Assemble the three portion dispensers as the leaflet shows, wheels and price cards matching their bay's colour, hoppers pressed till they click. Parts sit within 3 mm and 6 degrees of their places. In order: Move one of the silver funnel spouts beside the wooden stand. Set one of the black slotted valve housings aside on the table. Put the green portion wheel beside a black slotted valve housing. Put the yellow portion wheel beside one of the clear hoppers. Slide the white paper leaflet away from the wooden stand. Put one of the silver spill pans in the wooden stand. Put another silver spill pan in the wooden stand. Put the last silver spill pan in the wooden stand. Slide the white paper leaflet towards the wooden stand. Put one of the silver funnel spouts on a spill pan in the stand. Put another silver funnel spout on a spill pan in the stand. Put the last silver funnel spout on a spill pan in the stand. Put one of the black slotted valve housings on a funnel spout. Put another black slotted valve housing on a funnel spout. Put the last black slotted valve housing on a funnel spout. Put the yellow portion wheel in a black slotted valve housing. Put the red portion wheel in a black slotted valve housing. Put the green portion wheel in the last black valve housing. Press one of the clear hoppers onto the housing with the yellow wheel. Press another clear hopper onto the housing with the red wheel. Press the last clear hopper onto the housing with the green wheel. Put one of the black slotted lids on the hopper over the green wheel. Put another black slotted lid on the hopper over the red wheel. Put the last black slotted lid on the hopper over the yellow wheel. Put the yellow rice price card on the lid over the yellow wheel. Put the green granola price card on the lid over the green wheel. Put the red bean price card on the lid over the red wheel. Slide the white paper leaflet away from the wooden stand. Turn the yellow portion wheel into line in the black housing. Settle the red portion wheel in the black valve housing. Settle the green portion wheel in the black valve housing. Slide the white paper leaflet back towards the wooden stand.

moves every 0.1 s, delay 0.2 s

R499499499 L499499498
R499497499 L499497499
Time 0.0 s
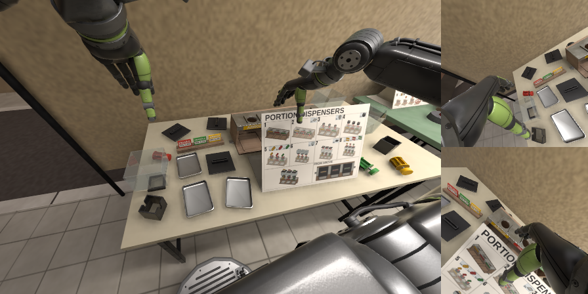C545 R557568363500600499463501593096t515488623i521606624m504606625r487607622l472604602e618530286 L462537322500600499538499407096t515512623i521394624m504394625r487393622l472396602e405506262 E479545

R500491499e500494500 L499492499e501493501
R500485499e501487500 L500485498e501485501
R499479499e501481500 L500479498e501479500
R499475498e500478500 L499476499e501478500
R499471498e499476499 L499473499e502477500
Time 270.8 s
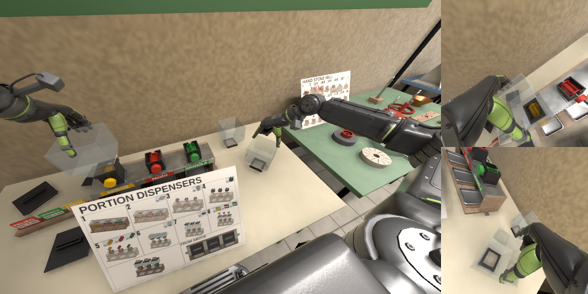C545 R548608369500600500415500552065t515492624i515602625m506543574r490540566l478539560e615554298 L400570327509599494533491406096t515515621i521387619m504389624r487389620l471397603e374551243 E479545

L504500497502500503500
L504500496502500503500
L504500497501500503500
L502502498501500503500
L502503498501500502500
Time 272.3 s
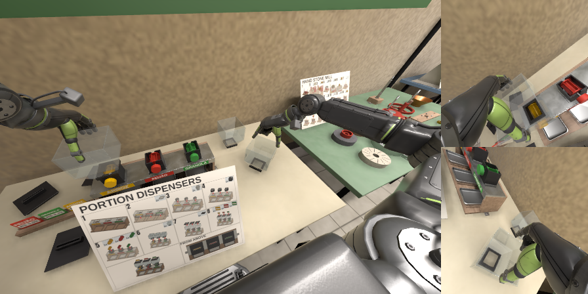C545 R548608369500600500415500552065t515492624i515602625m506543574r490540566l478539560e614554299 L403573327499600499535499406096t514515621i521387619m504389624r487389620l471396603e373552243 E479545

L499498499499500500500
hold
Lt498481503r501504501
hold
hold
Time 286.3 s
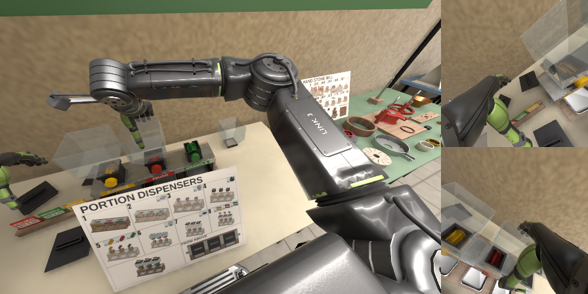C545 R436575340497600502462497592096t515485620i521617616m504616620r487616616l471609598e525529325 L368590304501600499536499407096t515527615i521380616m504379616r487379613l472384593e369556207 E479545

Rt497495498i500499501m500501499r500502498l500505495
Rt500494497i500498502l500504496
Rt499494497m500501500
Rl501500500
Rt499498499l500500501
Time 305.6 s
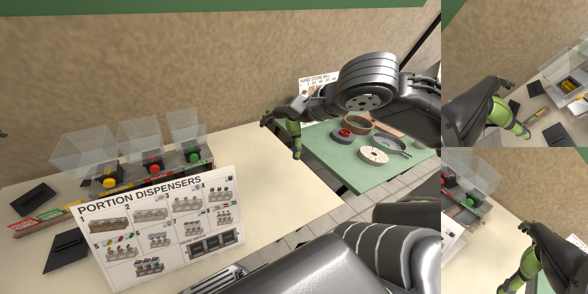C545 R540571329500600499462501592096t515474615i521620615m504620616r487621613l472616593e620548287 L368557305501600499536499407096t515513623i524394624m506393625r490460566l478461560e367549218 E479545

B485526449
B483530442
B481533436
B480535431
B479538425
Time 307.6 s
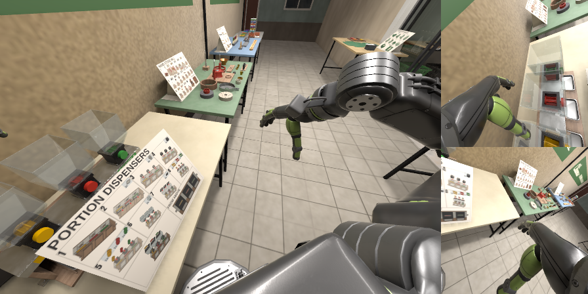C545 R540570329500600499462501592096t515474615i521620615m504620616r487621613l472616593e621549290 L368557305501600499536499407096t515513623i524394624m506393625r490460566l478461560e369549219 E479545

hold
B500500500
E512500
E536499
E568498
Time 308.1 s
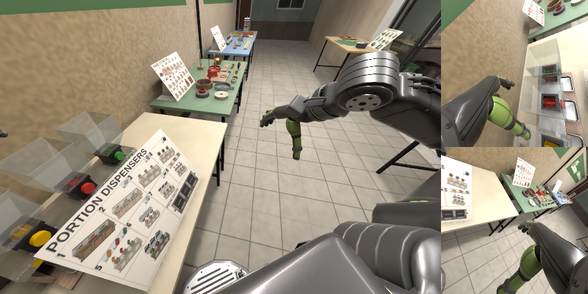C545 R540570329500600499462501592096t515474615i521620615m504620616r487621613l472616593e620548290 L368557305501600499536499407096t515513623i524394624m506393625r490460566l478461560e368549218 E479545

E599497
E624497
E641496
E646496
E638496
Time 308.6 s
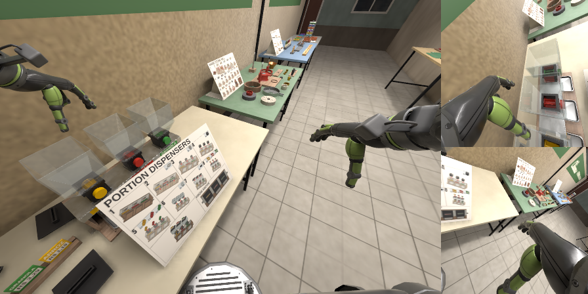C544 R580571301500600499507501600096t515474615i521620615m504620616r487621613l472616593e635549230 L415557356501600499491499400096t515513623i524394624m506393625r490460566l478461560e377550278 E505544

E620497
E592498
E558499
hold
hold
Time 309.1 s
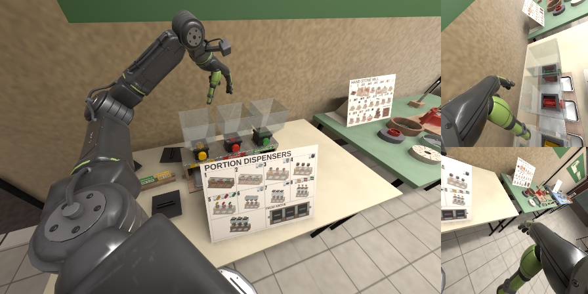C543 R607571239499600499564501577096t515474615i521620615m504620616r487621613l472616593e609549150 L506558381500600499434499425096t515513623i524394624m506393625r490460566l478461560e430550341 E541543

hold
hold
hold
hold
L490496500500497499500t500496501i500504501m500504500
L480493500500494499500t500488501i500512501m500512500
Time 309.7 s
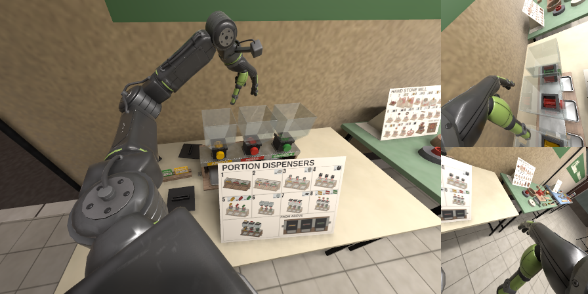C543 R607571229499600500572501570096t515474615i521620615m504620616r487621613l472616593e601549140 L521558380500600499427499432096t515513623i524394624m506393625r490460566l478461560e442550347 E547543

L467491501500490498500t500489501i500513501m500513500
L457491501500486497500t500487500i500512500m500512500
L450495501500483497500t500487500i500511500m500512500
L447500501500482498500t500487500i500511500m500512500
L447505502500483497500t500487500i500511500m500512500
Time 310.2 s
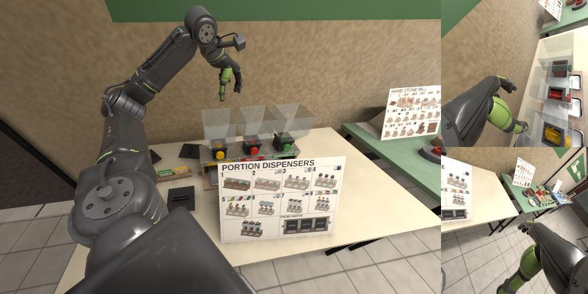C543 R607571229499600500572501570096t515474615i521620615m504620616r487621613l472616593e601549140 L506555381504600499440502420074t515498624i523410625m506408625r490460566l478461560e431550343 E547543

L448511502500483497500t500488500i500511500m500512500
L449517502500482498500t500490500i500512500m500512500
L451522502500482498500t500491500i500510500m500510500
L452524502500483497500t500498500i500506500m500505500e466500460
L453525501500484497500t500498500i500503500m500503500
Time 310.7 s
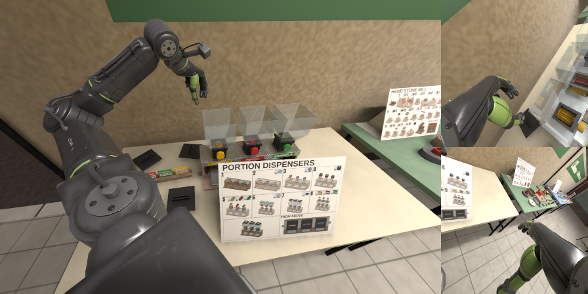C543 R608571229499600500572501570096t515474615i521620615m504620616r487621613l472616593e601549140 L478561382509600502471504404036t515479624i523428626m506428625r490460566l478461560e409550327 E547543

L454525502500484497500t500501500m500501500
L454526502500483498500t500494499i500504499m500503499r500500499l501500499
L454525502500483497500t500497500i501500500m500501500r500499500
L454525502500483497500t500493499i500503499m500503499r500500499
L454525502500483498500t500501500i500499500m500499500r500500501
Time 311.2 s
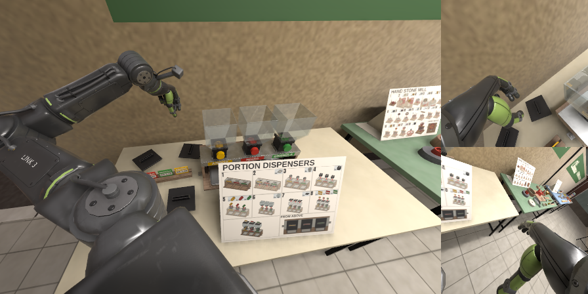C543 R608571229499600500572501570096t515474615i521620615m504620616r487621613l472616593e601549140 L452576384513599505503505400026t515475624i524434625m506433625r490460566l479461560e394549306 E547543

L454525501500483498500t500501500i500499500e492505476
L455525502501484497500m500498501e494507479
L455526502501483497500
L454526502500483498500
L454525502500483498500
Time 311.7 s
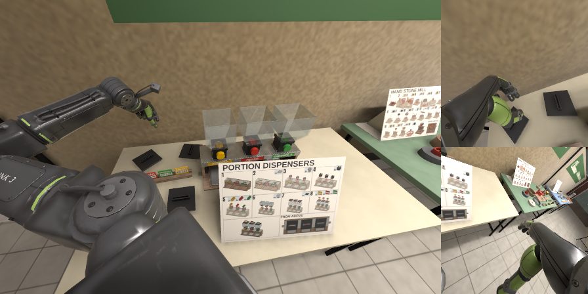C543 R608571229499600500572501570096t515474615i521620615m504620616r487621613l472616593e601549140 L426590385517598511535504406026t515474624i524433625m506432625r490460567l479461559e389550290 E547543

L455526502500483497500
L458528502500483497500
L469535501500483498500
Re500500501 L482543501500483498500e501515506
L494547501501487498500e502517508
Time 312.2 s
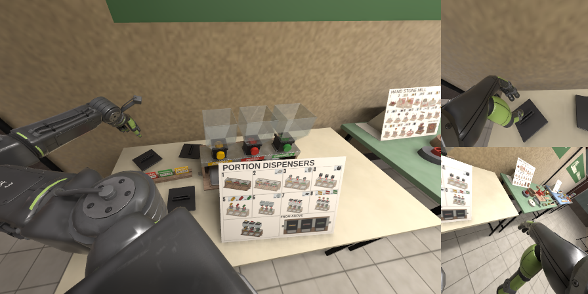C543 R608571229499600500572501570096t515474615i521620615m504620616r487621613l472616593e602549140 L401606386518597516563501423026t515474624i524433625m506432625r490460567l479461559e388553285 E547543

L500546500500492499500e503516510
L501537500500496500500
L502527500
L502517500
L501509500
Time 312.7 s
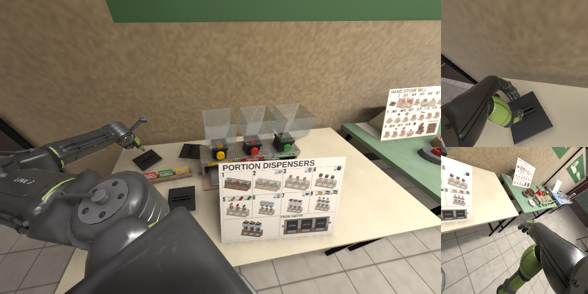C543 R608571229499600500572501570096t515474615i521620615m504620616r487621613l472616593e602549140 L398631386518596520576499435026t515474624i524433625m506432625r490460567l479461559e389561289 E547543

L501503499
hold
L501499500
hold
hold
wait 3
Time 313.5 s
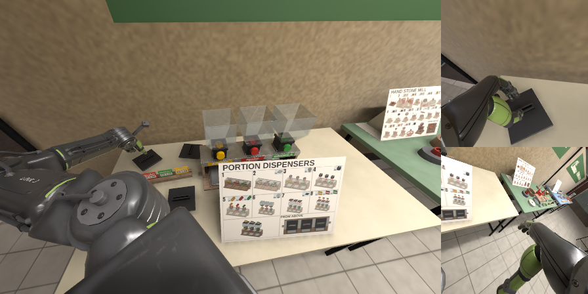C543 R608571229499600500572501570096t515474615i521620615m504620616r487621613l472616593e601549140 L398633386518596520576499435026t515474624i524433625m506432625r490460567l479461559e390562290 E547543

hold
L502499501
L503499501
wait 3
L501508499
L501518498
L502523499
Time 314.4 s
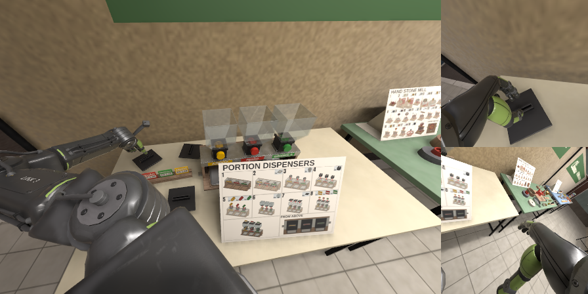C543 R608571229499600500572501570096t515474615i521620615m504620616r487621613l472616593e601549140 L399633386518596520576499435026t515474624i524433625m506432625r490460567l479461559e390562290 E547543

L502522500t500496500i500504500m500505500
L501517500
L501510499i500504500m500505500
Lt500497500i500504500m500505500
L501500500t500497500i500504500m500505500
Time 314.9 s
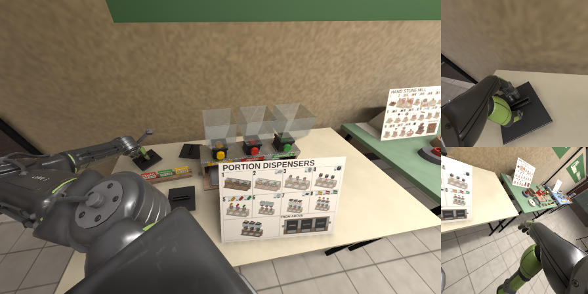C543 R608571229499600500572501570096t515474615i521620615m504620616r487621613l472616593e602549140 L399645386518596520576499435021t515471624i524436625m506436625r490460567l479461559e391566293 E547543

Li500505500m500505500
Lt500501500i500505500m500500499
Lt500499500i499500500m500501500r500500499
Lt501488497i499504498m500505498r500500498l500500499
Lt502478493i498508497m500510496r500500497l500500497
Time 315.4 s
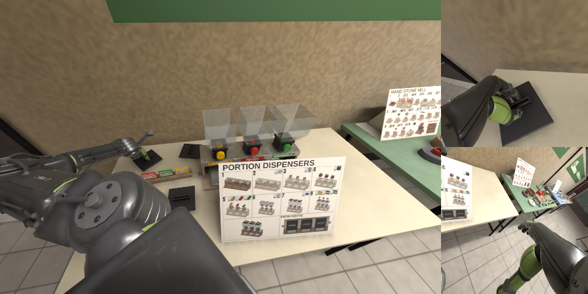C543 R608571229499600500572501570096t515474615i521620615m504620616r487621613l472616593e601549140 L399646386518596520576500435014t515470624i524441626m506440625r490460567l479461559e391566293 E547543

Lt503472489i498512495m499513494r500500497
Li498512495r500500497l501499497
Lt503473489i498513495m499514494r500500497
L501498500t502480493i498509497m500510496r500500497l501499498
L501490500t502481493r500500497l500500498
L501479500500501500500i498509497l500500498
L500466500r500499497l500500498e496488492
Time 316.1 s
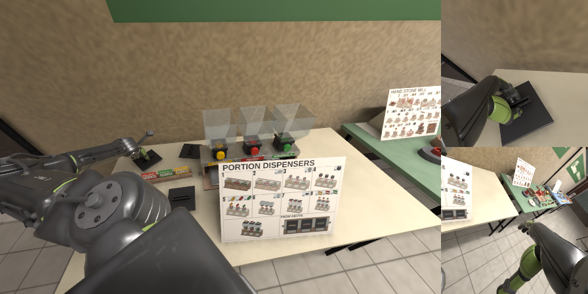C543 R608571229499600500572501570096t515474615i521620615m504620616r487621613l472616593e601549140 L399645386518596520576499435010t516467624i524442625m507442625r490460561l479460555e391566293 E547543

L501456500500502500500e495485488
L501448500500504500500t501479492i498511496m498512494l500499498e496484489
L501446500500504500500t502476491i498512496m498513494r500499499e497484490
L503445501500504500500t502473489i498513495m499514493e497483490
L505446502500505500500r500499499l500499499e498486495
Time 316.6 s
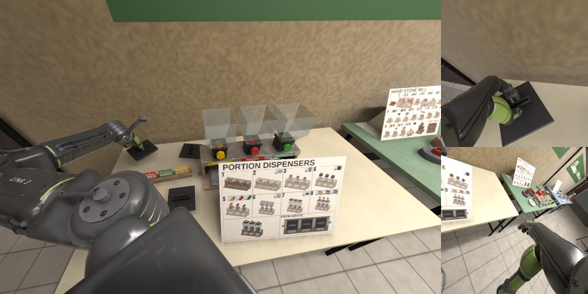C543 R608571229499600500572501570096t515474615i521620615m504620616r487621613l472616593e602549140 L399621386519596519573499431010t516467624i523441625m505442625r490459557l478459551e389558287 E547543

Re499501501 L511447504500505500500r499499499e500488499
L517448505500505500500e502489506
L526452507500505500500e503491513
L532457509500505500500
L538462511500504500500
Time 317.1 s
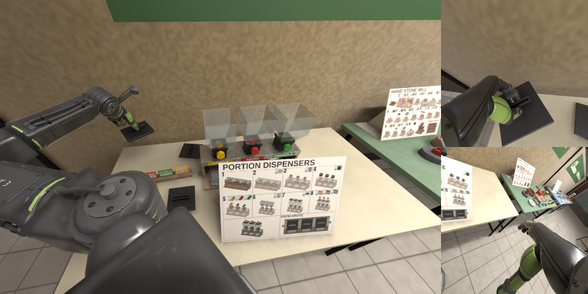C543 R608570229499600500572501570096t515474615i521620615m504620616r487621613l472616593e602549140 L404594387520596517567499425010t516467624i524442625m507442625r490458556l478458551e388551286 E547543

L542466512500504500500
L545468512500505500500
L545470512500505500500
L546472511500504500500
L547473509500504500500
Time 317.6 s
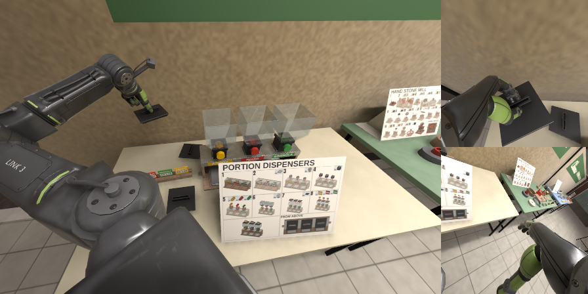C543 R608571229499600500572501570096t515474615i521620615m504620616r487621613l472616593e601549140 L426575393521597515560499420010t516467624i524442625m507442625r490458556l478458551e392547299 E547543

L549474506500505500500e522504538
L549476504500505500500e525507538
L551477502500505500500
L551480500500504500500
L552483497500504500500
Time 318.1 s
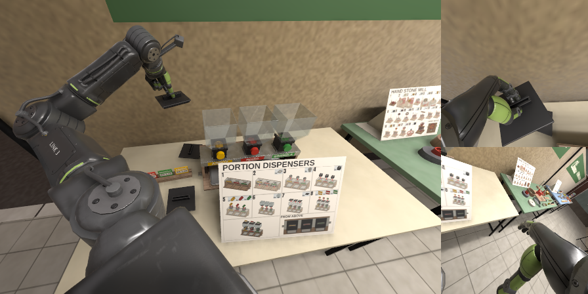C543 R608571229499600500572501570096t515474615i521620615m504620616r487621613l472616593e601549140 L452561397522597513552499415010t516467624i524442625m507442625r490458556l478458551e403548319 E547543

L553484495500505500500
L553485493500505500500
L553487492500504500500
L552488491500504500500
L553488490500505499500e538492517
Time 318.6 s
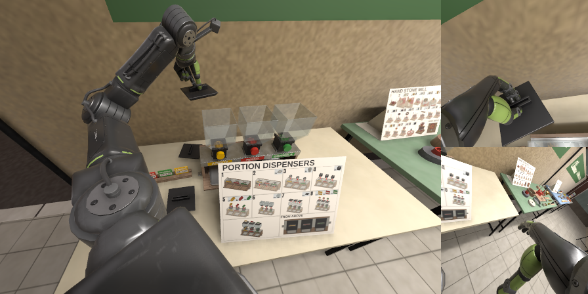C543 R608571229499600499572501570096t515474615i521620615m504620616r487621613l472616593e601549140 L483552394523597511544499410010t516467624i524442625m507442625r490458556l478458551e427551341 E547543

L552488490500505499500e535484513
L551488490500504500500e534480510
L551489490500504500500e538483509
L552488490501505500500e540485507
L552489490500505500500e538479503
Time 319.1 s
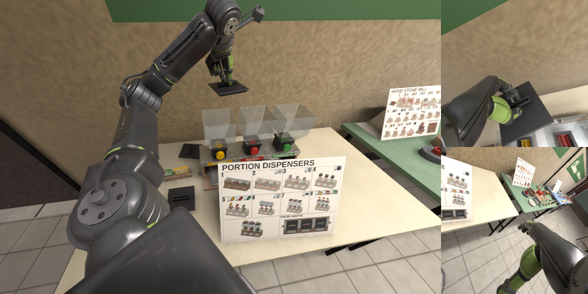C543 R608571229499600499572501570096t515474615i521620615m504620616r487621613l472616593e601549140 L509547390524597509538499407010t516467624i524442625m507442625r490458556l478458551e444545348 E547543

L551488491500505499500e533472498
L550487490500505499500e533471495
L550487490501504499500e538477494
L550487490501504500500
L551489491500504500500
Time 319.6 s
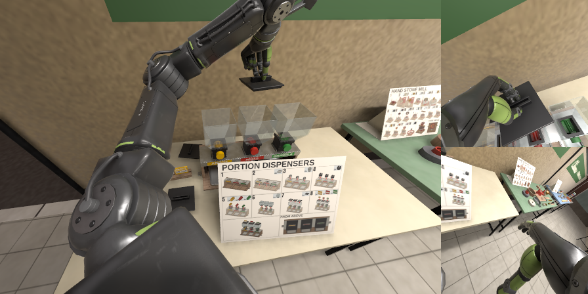C543 R607571228499600499572501570096t515474615i521620615m504620616r487621613l472616593e601549140 L538541385524597506529499404010t516467624i524442625m507442625r490458556l478458551e464532348 E547543

L551489491500505499500
L548492491501505499500i498512495m498515492r500499499
L539507492501505500500
L527527495501505500500
L513541498500504499500e499521508
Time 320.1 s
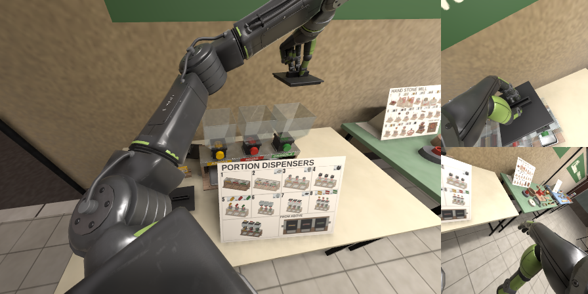C543 R607571228499600499572501570096t515474615i521620615m504620616r487621613l472616593e600549140 L565536380525597505521499402010t516467624i524442625m506442625r490458556l478458550e489525343 E547543

L502544500500502499500e491523511
L497537501500501499500e490520509
L498529500e493516506
L499517499e497509503
L499509499
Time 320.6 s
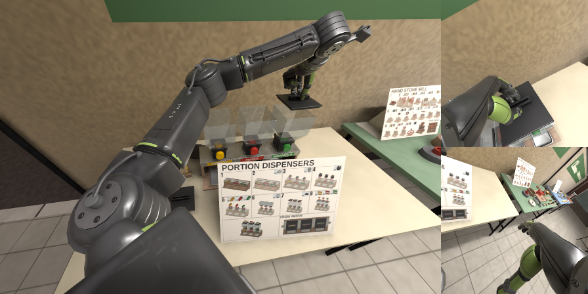C543 R607571228499600499572501570096t515474615i521620615m504620616r487621613l472616593e601549139 L571557379525597504516500401010t515467624i524442625m506442625r490457556l478458550e490535345 E547543

hold
hold
L498499500
hold
hold
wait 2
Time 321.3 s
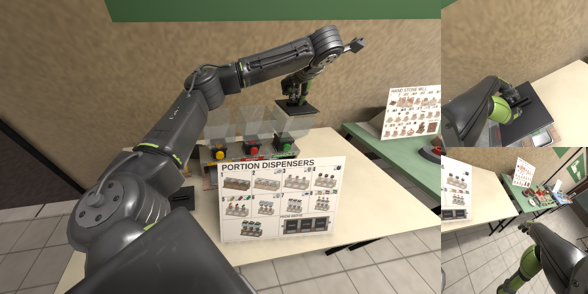C543 R607571228499600500572501570096t515474615i521620615m504620616r487621613l472616593e600549140 L571561379526597504516499401010t516467624i524442625m506442625r490457556l478458550e489538346 E547543

hold
hold
L497498499
L496498499
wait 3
L499503498501501501500
L499507496501502501500
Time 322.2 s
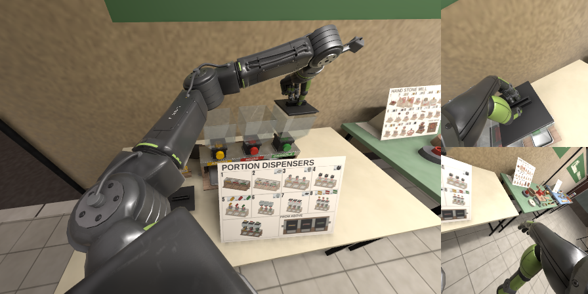C543 R607571228499600500572501570096t515474615i521620615m504620616r487621613l472616593e600549140 L570561379526597504516499401010t516467624i524442625m506442625r490457556l478458550e488538347 E547543

L498508497
L498506499500501500500
L498504500
hold
hold
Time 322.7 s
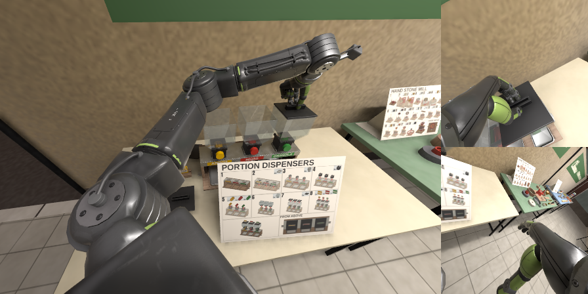C543 R607571228499600500572501570096t515474615i521620615m504620616r487621613l472616593e600549140 L570565378525597504513501401010t515467624i524442625m506442625r490457556l478458550e487540347 E547543

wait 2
L498496499
L497494497500500499500
L497495497
L497498498
hold
